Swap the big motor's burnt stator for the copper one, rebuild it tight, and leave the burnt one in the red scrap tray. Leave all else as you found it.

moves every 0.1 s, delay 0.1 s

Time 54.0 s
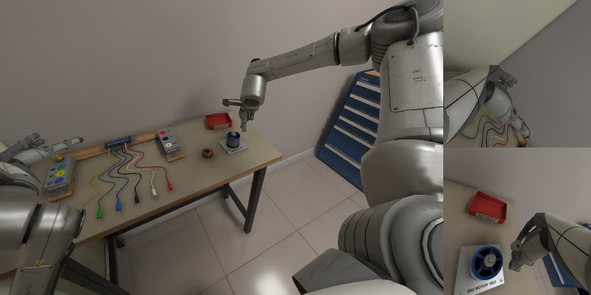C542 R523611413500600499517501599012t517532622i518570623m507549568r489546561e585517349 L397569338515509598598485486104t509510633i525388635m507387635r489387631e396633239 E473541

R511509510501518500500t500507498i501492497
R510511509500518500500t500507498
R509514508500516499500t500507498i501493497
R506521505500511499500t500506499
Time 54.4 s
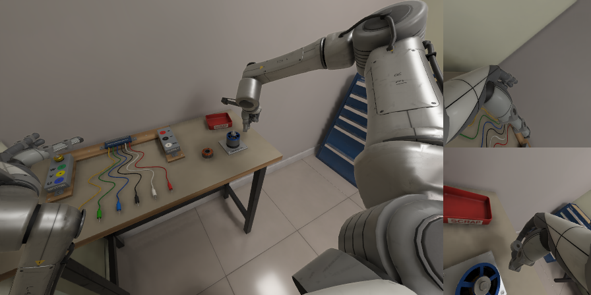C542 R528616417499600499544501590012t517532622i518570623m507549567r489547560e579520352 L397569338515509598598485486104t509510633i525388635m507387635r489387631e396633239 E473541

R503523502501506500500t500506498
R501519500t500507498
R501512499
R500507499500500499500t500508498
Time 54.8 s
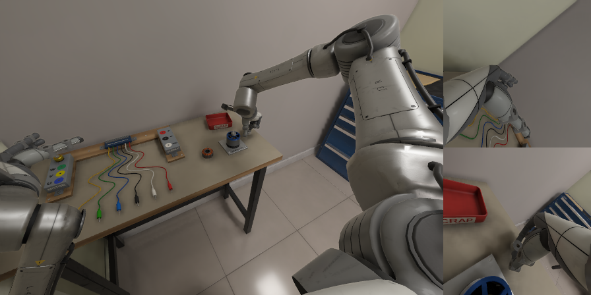C542 R530625419500600500553500585012t516531622i518570623m507549567r489547560e575525355 L397569337515509598598485486104t509510633i525388635m507387635r489387631e396633239 E473541

R499503499t500506498i501495498
R499501499t500502500i500498500
R500500498500499500500t500499500i500500501
Ri500501500
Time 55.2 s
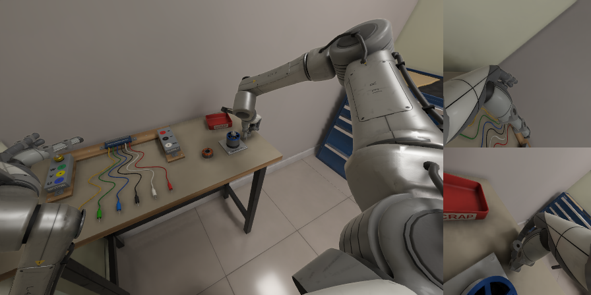C542 R530628420500600500554500584012t516531622i518570623m507549567r489547560e574527356 L397569338515509598598485486104t509510633i525388635m507387635r489387631e396633239 E473541

R500501499t500499500i500501500
Rt500499500i500502500
Rt499497500i499504500
Rt499494500i499507501m500499504r500498504
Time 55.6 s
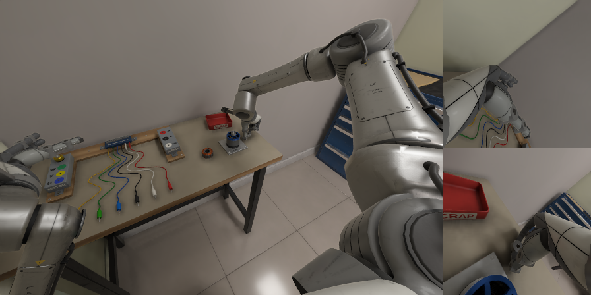C542 R530628420500600500553500585015t516529622i518571623m507549567r489547560e574527356 L397569338515509598598485486104t509510633i525388635m507387635r489387631e396633240 E473541

Rt499493500i499508501m500499506r500499505
Ri499508501m500500506r500499506
Rt499496501m500500507r500499506
R501500499i499505502m500500506r500499505
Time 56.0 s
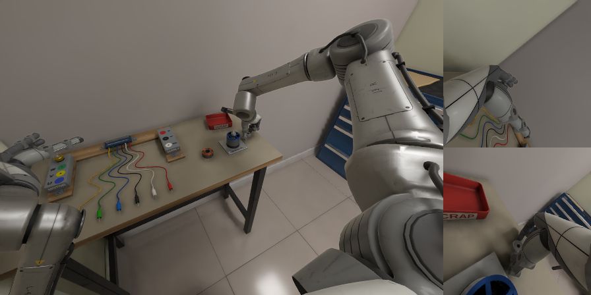C542 R530628420500600500553500585024t515523622i517578622m507548574r489545566e574527356 L397569338515509598598485486104t509510633i525388635m507387635r489387631e396633240 E473541

R501498499500499500500t500502500i500499501m500499505r500498504
R500493498t501506499i501494499m500499500r500499500e498495499
R499485497t501511498i502490497m500500497r500500497
R494473493500499500500t500510498i501490497m500500496r500500497
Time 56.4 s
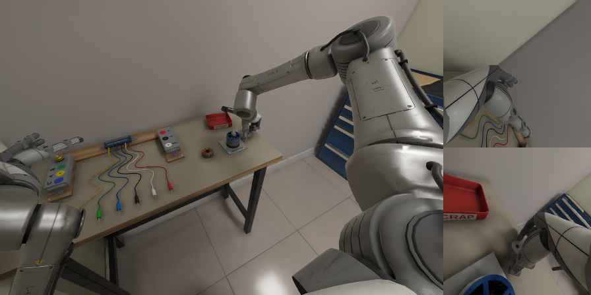C542 R530626419500600500552500585019t516526622i518575623m507547578r489544570e574525355 L397569337515509598598485486104t509510633i525388635m507387635r489387631e396633239 E473541

R489465488500498500500t500508499i501492499m500500497r500500497
R481463480500496500500t499497502i499504503m500500504r500499504
R475465474500495500500t499494502i499506503
R472468472500495500500m500499503r500500504
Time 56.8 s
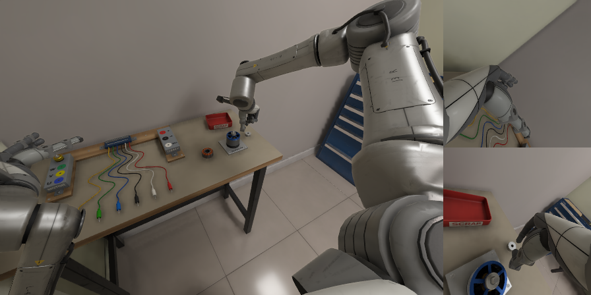C542 R524612413500600500548500588010t517532622i518570623m507547578r489543569e577518352 L397569337515509598598485486104t509510633i525388635m507387635r489387631e396633240 E473541

R473472474499495500500m500500501
R478485478499495500500
R483499483e488495502
R489513489500498500500
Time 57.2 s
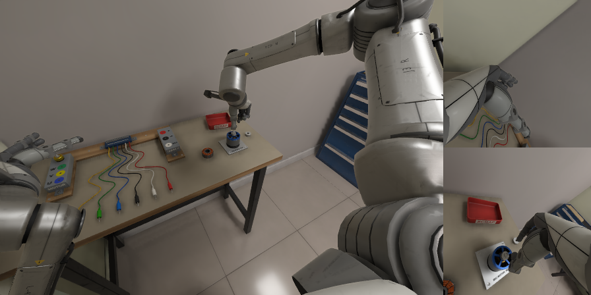C542 R514603403500600500542500591016t516528622i518573623m507547580r489543571e575512350 L397569338515509599598485486104t509510633i525388635m507387635r489387631e396633240 E473541

R494520494
R498518496
R500512498t500502500i500498500
R501507499t501505500i501495500
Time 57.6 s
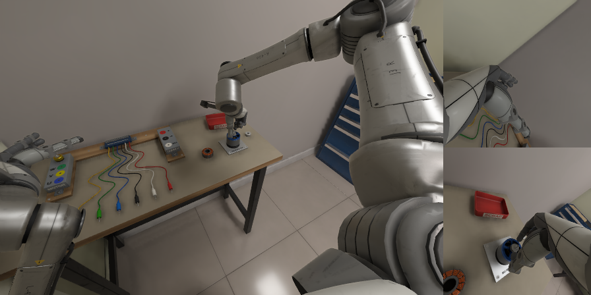C542 R511610401500600500541500591016t516528622i518573624m507547580r489543571e571513352 L397569338515509598598485486104t509510633i525388635m507387635r489387631e396633239 E473541

R501504499t501505500
R500502499t501505500i501495500
Rt500501500i500499500
Rt500504499i500496499m500500499r500500499
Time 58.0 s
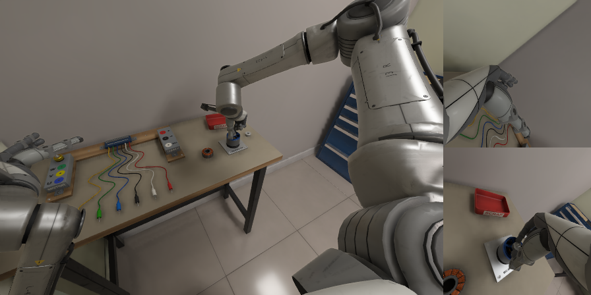C542 R511612401500600500541500591008t517533622i519568624m507547580r489543571e571515353 L397569337515509598598485486104t509510633i525388635m507387635r489387631e396633240 E473541

Rt501507498i501494497m500500497r500500497
Rt501509497i502491496m500500496
Rt500508497i501492496r500500497
Rt500508498i501491497m500500497r500500497
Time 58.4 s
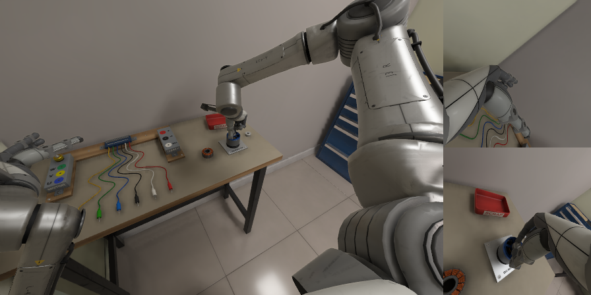C542 R511612401500600500541500591005t517536622i519567623m507547576r489543569e570515353 L397569337515509598598485486104t509510633i525388635m507387635r489387631e396633240 E473541

Rt500508498m500500497r500500497
R500497498t500508498m500500497r500500497
R500491498t500508498m500500497r500501497
R499485499t500508497m500500497r500501497
